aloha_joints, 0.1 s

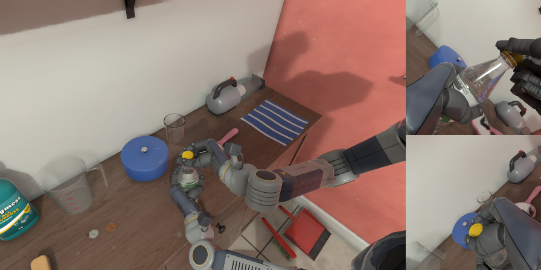R joints 1 24 -70 97 -44 -83 147, 499 66 206, 73 53 -42, 58 -81 -1, 2, tips 16 32 123, 17 52 123, 6 47 62, -10 43 56, -22 42 51. L joints 80 -28 -53 79 90 -51 -36, 493 28 109, 45 -89 1, -89 -45 -2, 30, tips 17 -26 122, 21 -85 126, 4 -58 125, -12 -71 121, -27 -89 109. Torso joints 646. Camera 192 341 696, 47 -53 -70, -70 -71 7
[1.401, -0.493, -0.925, 1.386, 1.564, -0.897, -0.627, 0.31, 0.017, -0.026, 0.122, 0.021, -0.085, 0.126, 0.004, -0.058, 0.125, -0.012, -0.071, 0.121, -0.027, -0.089, 0.109, 0.023, 0.426, -1.220, 1.684, -0.763, -1.444, 2.560, 0.02, 0.016, 0.032, 0.123, 0.017, 0.052, 0.123, 0.006, 0.047, 0.062, -0.010, 0.043, 0.056, -0.022, 0.042, 0.051, 0.646]

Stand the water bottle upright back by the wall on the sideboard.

[1.397, -0.494, -0.922, 1.389, 1.563, -0.897, -0.624, 0.16, 0.018, -0.040, 0.119, 0.021, -0.084, 0.126, 0.004, -0.055, 0.124, -0.012, -0.070, 0.121, -0.028, -0.085, 0.110, 0.000, 0.435, -1.214, 1.674, -0.770, -1.469, 2.573, 0.00, 0.021, 0.062, 0.110, 0.021, 0.032, 0.112, 0.006, 0.045, 0.063, -0.011, 0.043, 0.055, -0.021, 0.042, 0.051, 0.646]
